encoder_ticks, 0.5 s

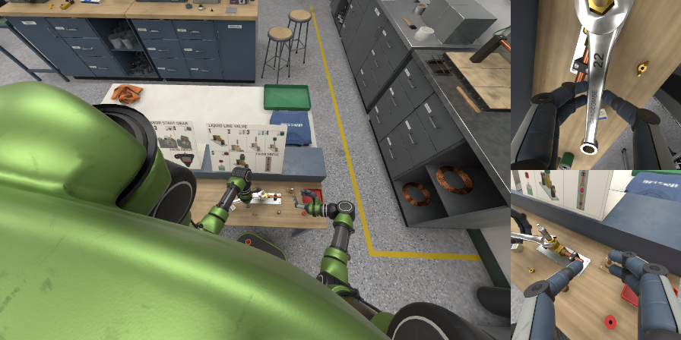R joints 2 -2 78 60 -100 2, 451 -37 946, 39 72 -57, 88 -48 0, 36, tips 0 -27 146, 12 26 147, -12 26 146. L joints 5 -14 93 20 -106 39, 319 219 869, 7 9 -99, -72 -68 -11, 16, tips 0 16 144, 12 -18 146, -12 -18 147. Torso joints 832. Base. Head 29 63. Camera 89 31 1817, 40 22 -89, 48 -88 0
2070,2020,2934,2726,914,2076,36,0,-27,146,12,26,147,-12,26,146,2111,1885,3111,2277,842,2491,16,0,16,144,12,-18,146,-12,-18,147,832,0,0,2048,2372,2766

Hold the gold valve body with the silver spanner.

2071,2018,2936,2726,913,2075,36,0,-27,145,12,26,147,-12,26,146,2086,1859,3133,2289,870,2529,2,0,-8,134,12,9,133,-12,11,133,832,0,0,2048,2372,2766
